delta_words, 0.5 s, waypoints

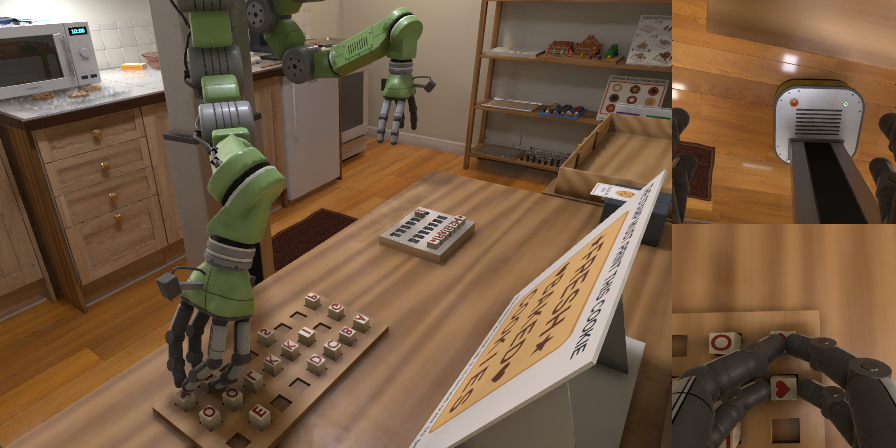R -184 446 450, -28 88 -37, -80 0 60, 0, tips 18 -6 147, 18 8 147, -18 17 147, -18 -19 146. L 158 358 1225, 0 100 0, -46 0 -89, 126, tips 18 74 147, 18 -74 147, -18 -74 147, -18 74 147. Base. Camera 486, -1 46 89, 100 2 0

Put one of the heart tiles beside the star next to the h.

R left 1 up 5 tipaway 0t500504498i500493497m500494498r500505498 L right 0 tipaway 0 B500500500
